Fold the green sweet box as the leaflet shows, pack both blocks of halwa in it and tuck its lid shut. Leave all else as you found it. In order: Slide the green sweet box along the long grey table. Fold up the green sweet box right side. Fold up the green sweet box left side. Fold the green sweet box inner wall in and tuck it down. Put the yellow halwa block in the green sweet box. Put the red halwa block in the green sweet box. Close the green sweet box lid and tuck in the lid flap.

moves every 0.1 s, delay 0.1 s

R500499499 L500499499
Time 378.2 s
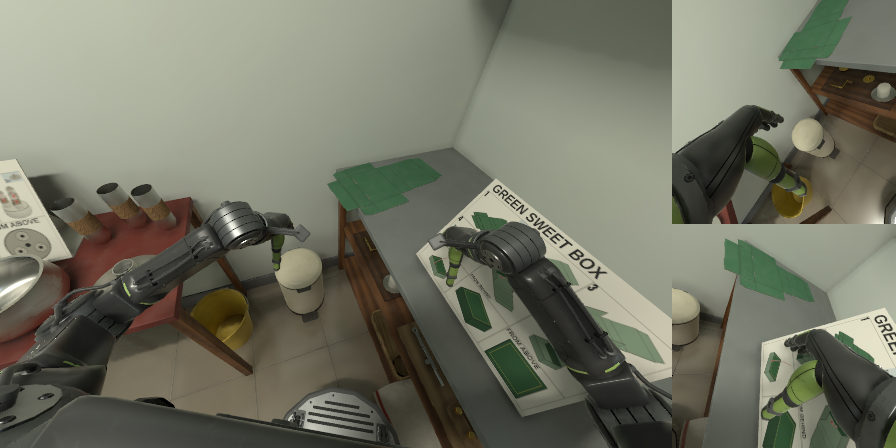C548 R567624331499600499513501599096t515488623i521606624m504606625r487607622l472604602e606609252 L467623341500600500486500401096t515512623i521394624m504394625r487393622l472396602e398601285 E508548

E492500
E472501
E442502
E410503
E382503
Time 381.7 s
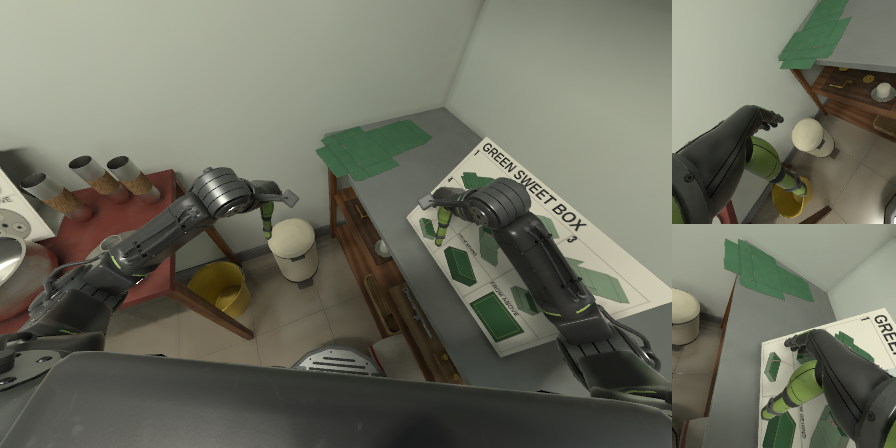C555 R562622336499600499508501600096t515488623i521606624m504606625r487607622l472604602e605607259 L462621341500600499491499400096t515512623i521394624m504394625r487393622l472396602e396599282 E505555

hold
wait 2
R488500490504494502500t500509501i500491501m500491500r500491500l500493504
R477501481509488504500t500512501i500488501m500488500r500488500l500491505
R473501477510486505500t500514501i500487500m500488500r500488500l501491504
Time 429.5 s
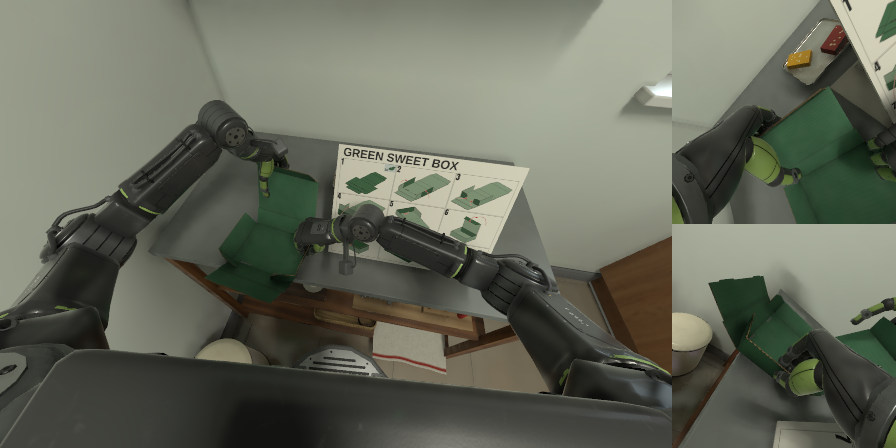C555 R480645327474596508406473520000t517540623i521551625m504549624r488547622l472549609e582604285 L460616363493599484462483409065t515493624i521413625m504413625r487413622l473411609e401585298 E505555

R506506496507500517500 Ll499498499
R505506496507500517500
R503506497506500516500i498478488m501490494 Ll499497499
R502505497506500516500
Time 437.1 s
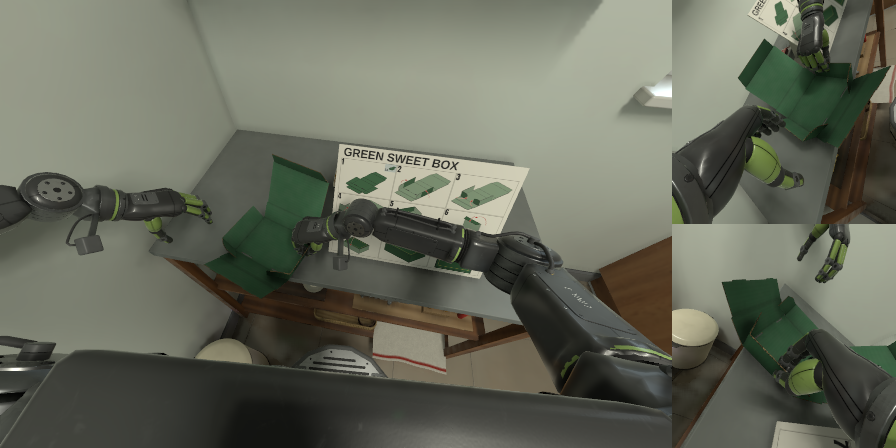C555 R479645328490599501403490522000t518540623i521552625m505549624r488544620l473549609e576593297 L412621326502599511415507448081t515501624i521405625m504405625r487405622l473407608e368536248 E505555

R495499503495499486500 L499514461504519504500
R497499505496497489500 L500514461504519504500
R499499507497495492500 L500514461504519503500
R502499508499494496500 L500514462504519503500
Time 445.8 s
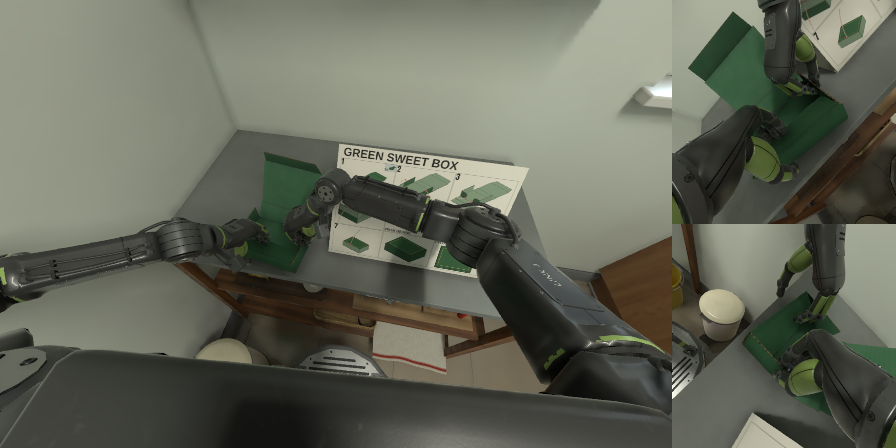C555 R478645335511599494401511506000t519540623i522552625m504548623r489543620l473549609e562587304 L448642326501600500455501411047t515485624i521423625m504422625r488422622l473418611e373570268 E505555

L506505498498494501500t500496500i500504500m500505500r500505500
L504507498498497501500t500496500i500504500m500505500r500505500
R503510499 L502509498497499501500t500496500i500504500m500500501r500505500
L502508498497500501500t500496500i500504500m500499500r500505500
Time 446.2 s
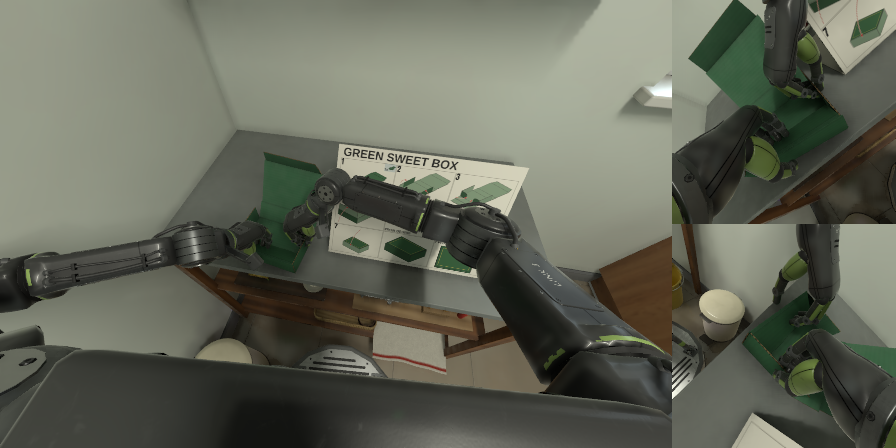C555 R478645335511599494401511506000t519540623i522552625m504548623r489543620l473549609e562587304 L450643326499600499465499406038t515480624i521428625m504427625r488429622l472410609e375573272 E505555

L501507498t500496500i500498500m500498500r500505500
L500508498498501501500t500496500r500505500
L500508498497501501500t500496500r500499500
L500507499t500496500r500499500
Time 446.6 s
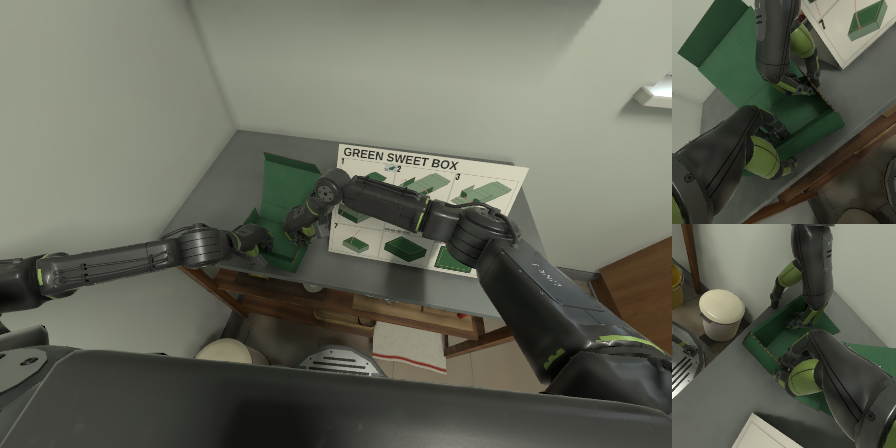C555 R478645335511599494401511506000t519540623i522552625m504548623r489544620l473549609e562587304 L451646325498600496465496406034t515476624i521428625m504425625r488434622l472410609e376575273 E505555

L500506499t500496500i500499500
L500505499499500500500t500497500
Lt500497500
L500501499501499499500t500497500i500499500
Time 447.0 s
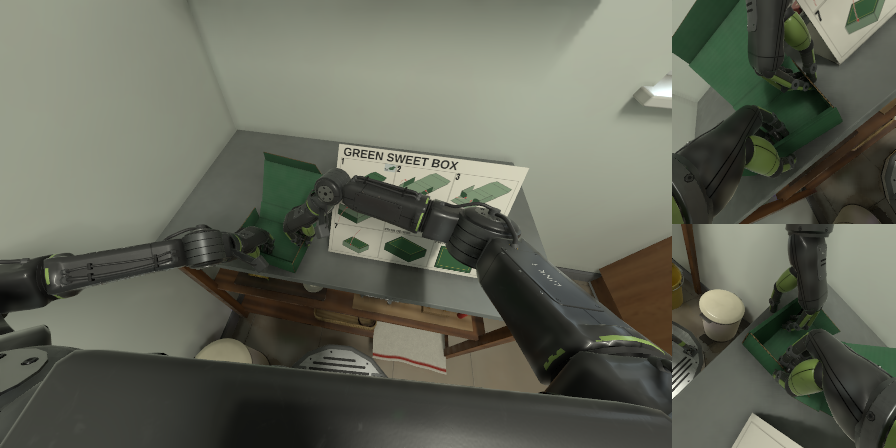C555 R478645335511599494401511506000t519540623i522552625m504548623r489544620l473549609e562587304 L451649325498600494465494407030t515471624i521427625m504425625r488431622l472410609e377576273 E505555

L500500498507499498500
L499500497511500496500t499497500
L499500497514500495500t499497500i500499500
L499500497515500495500t500497500
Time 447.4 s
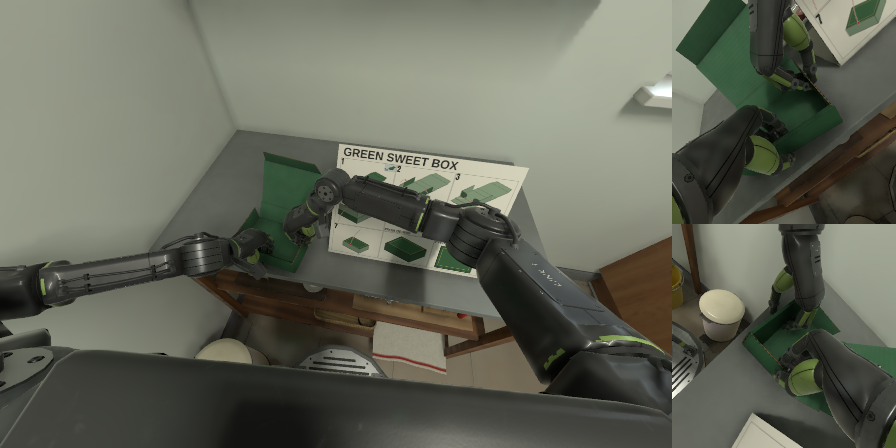C555 R478645335511599494401511506000t519540623i522552625m504548623r489544620l473549609e562587304 L450649325502600505465506406027t515467624i521426625m504425625r488431622l472410609e375576268 E505555

L500500497516500494500t500497500
L500500497516500494500t500497500
L499500496515500495500t500501500i500499500r500500499
L500500497513500495500t501488495i500507499m500504499r500501499
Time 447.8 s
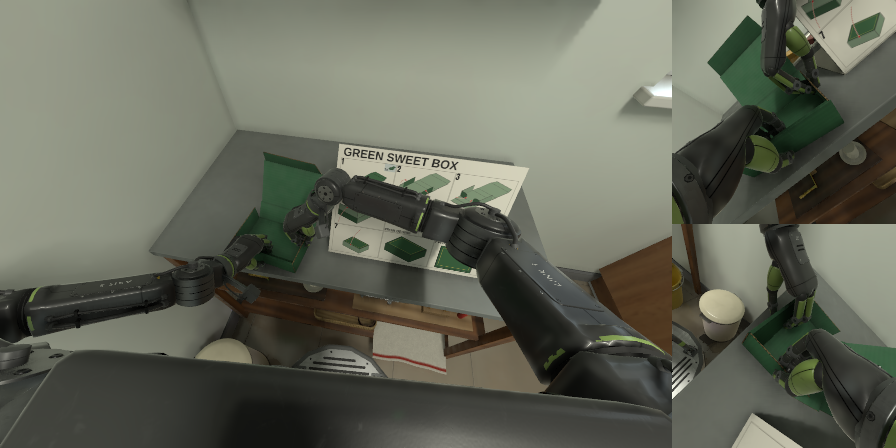C555 R478645335511599494401511506000t519540623i522552625m504548623r489544620l473549609e562587304 L450649324510596528467529410024t515465625i521425625m504425625r487429622l472410609e373577261 E505555

L501500498509500496500t503474488i500515497m500509498r500505498l500501500
Lt505466481i499520495m500511497l500502501
L502497501502500500500t505470484i499515496r501506498
Li499515496r501506499l500502501
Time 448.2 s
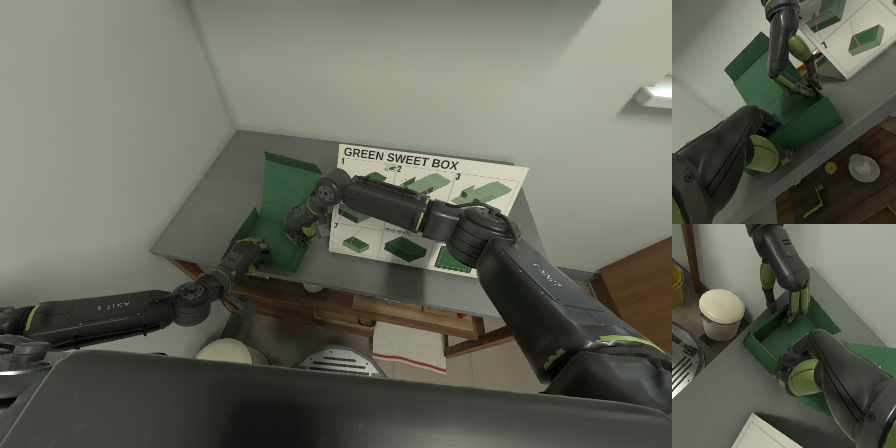C555 R478645336511599494401511506000t519540623i522552625m504548623r489544620l473549609e562587304 L450650324514592537468540414012t515458622i521431624m504430624r487430621l472411609e373579259 E505555

Lm501507498l500501500
Li500515496
L501498502499500500500r500506499l500499500
L502498504493500502500t505471485m500507498
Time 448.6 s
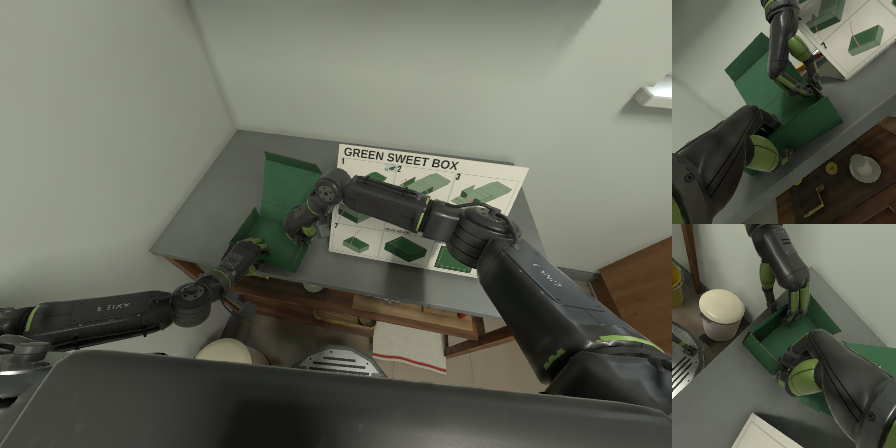C555 R478645336511599494401511506000t519540623i522552625m504548623r489544620l473549609e562587304 L450650324514592538468540414011t515458622i520432624m504431624r488431622l473415610e373579259 E505555

L503497505486500505500
L503496505483500507500
L503498505482500507500t505468483i500515496m500507498r500506498
L503498505482500506500
